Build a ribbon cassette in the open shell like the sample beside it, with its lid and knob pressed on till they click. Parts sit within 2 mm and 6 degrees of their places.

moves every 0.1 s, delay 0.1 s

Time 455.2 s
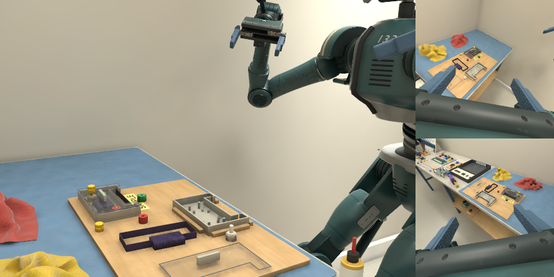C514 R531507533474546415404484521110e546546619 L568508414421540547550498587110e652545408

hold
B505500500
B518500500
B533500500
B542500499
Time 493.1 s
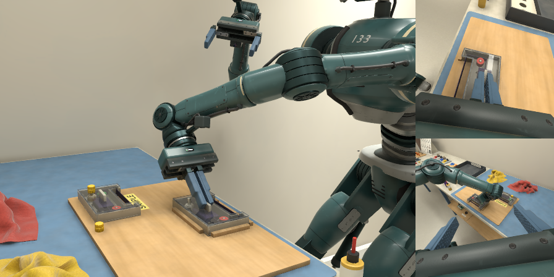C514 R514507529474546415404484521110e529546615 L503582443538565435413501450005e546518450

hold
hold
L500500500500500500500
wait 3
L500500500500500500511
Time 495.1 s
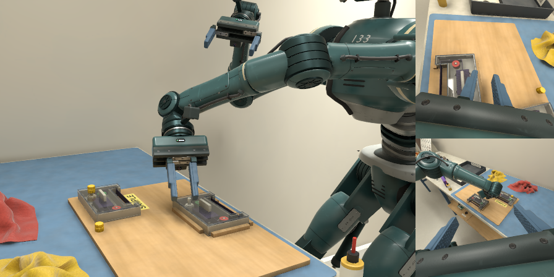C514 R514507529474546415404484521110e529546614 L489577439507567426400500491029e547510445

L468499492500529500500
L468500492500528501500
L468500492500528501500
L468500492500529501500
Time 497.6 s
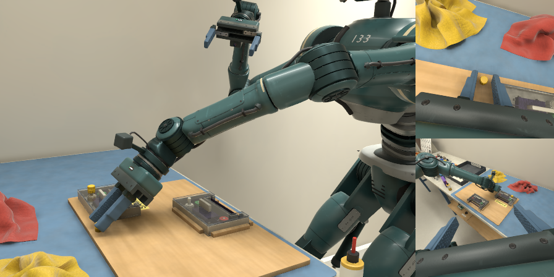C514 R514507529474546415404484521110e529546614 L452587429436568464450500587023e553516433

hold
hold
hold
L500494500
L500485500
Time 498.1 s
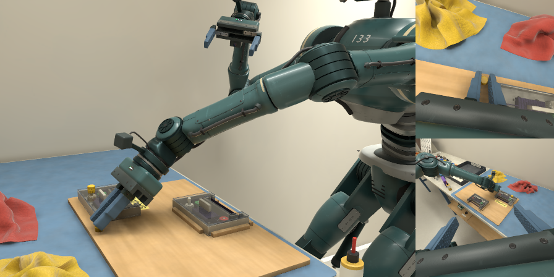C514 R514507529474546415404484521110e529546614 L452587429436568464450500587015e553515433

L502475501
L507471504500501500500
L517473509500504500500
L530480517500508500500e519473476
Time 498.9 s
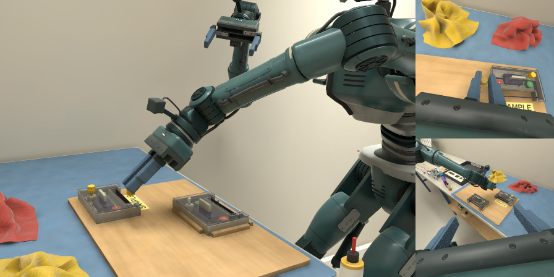C514 R514507529474546415404484521110e529546614 L470572440431568473464500593015e567501417

L543503524500511499500e521495482
L542506524500510500500
L535510519500508500500e516511485
L523513512501506500500e511517489
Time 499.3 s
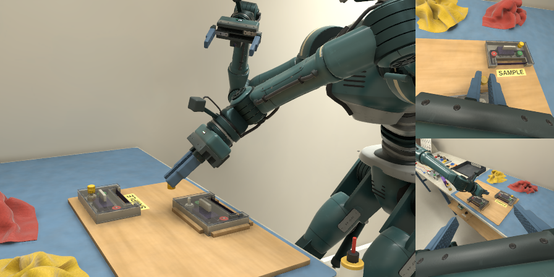C514 R514507529474546415404484521110e529546614 L488573450428568484478500598015e575501410

L512512506e505513495
Le501506499
L501502501
hold
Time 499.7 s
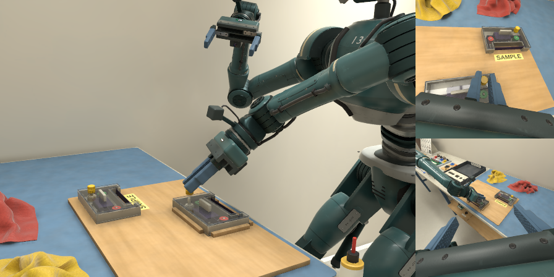C514 R514507529474546415404484521110e528546614 L492576452428568487482499598015e577505408

hold
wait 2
L500502500499501500500
L499503500
L499505500
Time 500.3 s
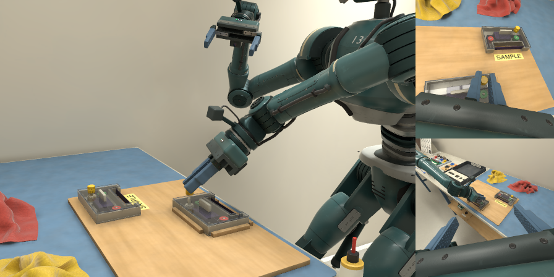C514 R514507529474546415404484521110e529546614 L492577452427568487483500599015e576505409

L500505500
L500505500
L500504500
L500505500
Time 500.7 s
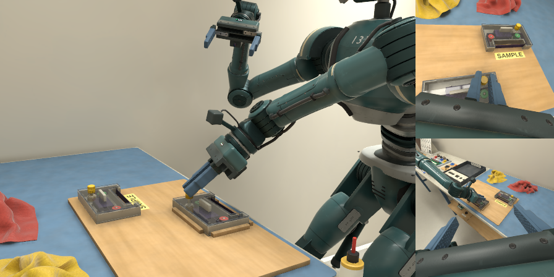C514 R514507529474546415404484521110e529546614 L492579452427568487483500599015e576506409

L500506500
L500508499
L500505500
L500507499
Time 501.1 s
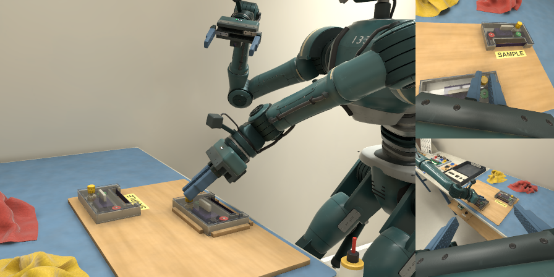C514 R514507529474546415404484521110e529546614 L492580453427567488483500599015e576508409

L500509499
L500511499
L501513499
L501515499
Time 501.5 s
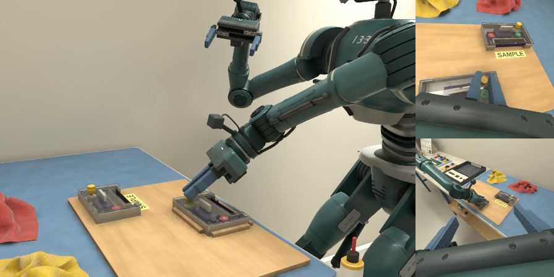C514 R515507529474546415404484521110e529546614 L492581453426566487483500599015e576508409

L500516499
L499501499500500500500
L500501499500500498500
hold
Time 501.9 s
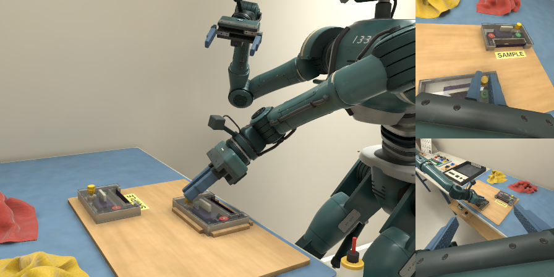C514 R514507529474546415404484521110e529547614 L492581453426566487483500599015e576509408

hold
L500502500
hold
L500500500
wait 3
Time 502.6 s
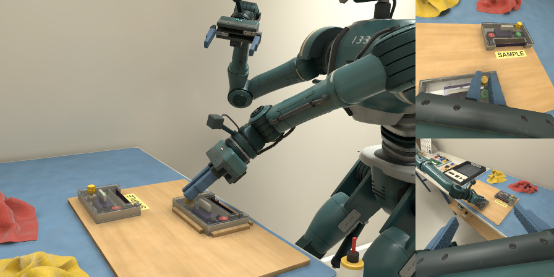C514 R514507529474546415404484521110e529546614 L492581453427567487483500599015e576509409

hold
L500500500500500500510
hold
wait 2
L500495500500500499500
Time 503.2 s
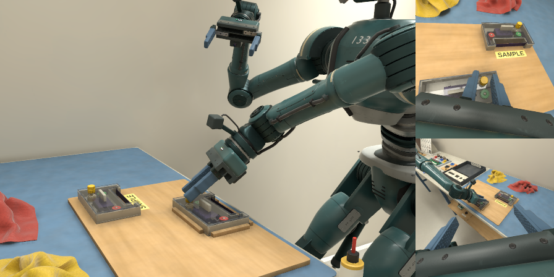C514 R514507529474546415404484521110e529546614 L492581453427567487483500599025e576509409

L500486500
L505477500500500499525
L512471502
L522471504e516483492
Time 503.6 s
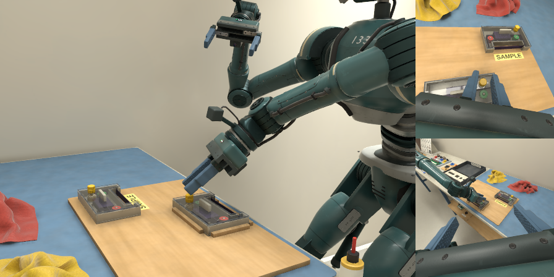C514 R514507529474546415404484521110e529546614 L494574453428568487483501599031e579504407

L531475505e519486491
L537480505e522490489
L539482506e522494489
L535485505e519495492
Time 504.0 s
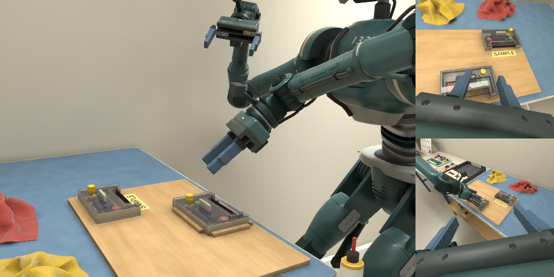C514 R514507529474546415404484521110e529546614 L507564455428568487483501599050e588499403

L526489504
L515494503
L506497502
hold
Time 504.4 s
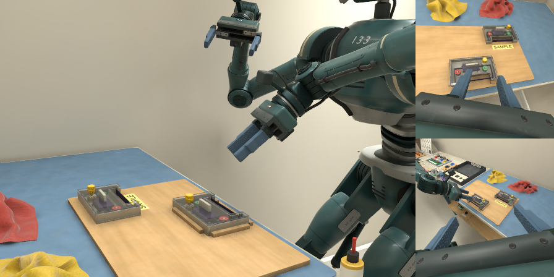C514 R514507529474546415404484521110e529546614 L516559457428568487483501599050e592499401

hold
hold
hold
hold
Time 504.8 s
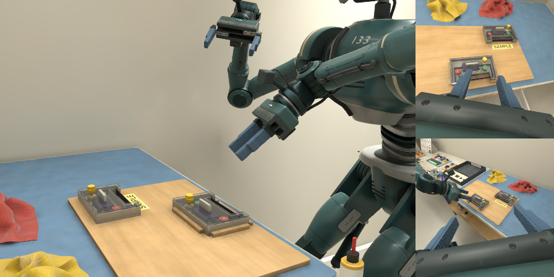C514 R514507529474546415404484521110e529546614 L516559457428568487483501599050e592498401

hold
hold
hold
hold
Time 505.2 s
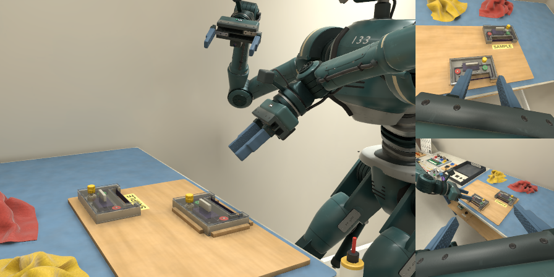C514 R514507529474546415404484521110e529546614 L516559457428568487483501599050e592499401

done
